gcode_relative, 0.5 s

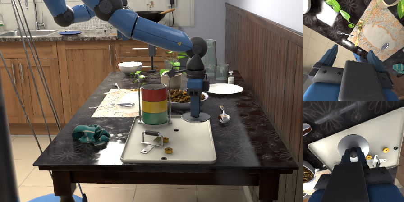R 576 -401 101, -1 -1 -100, -54 -84 1, 25. L 515 343 281, 0 0 -100, 0 -100 0, 94. Base. Camera 45 -1526 525, 30 91 -29, 95 -32 -3

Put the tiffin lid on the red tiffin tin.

T1 G91 G1 X-45.0 Y40.8 Z53.5 A0.0 B0.0 C0.0 S0.0
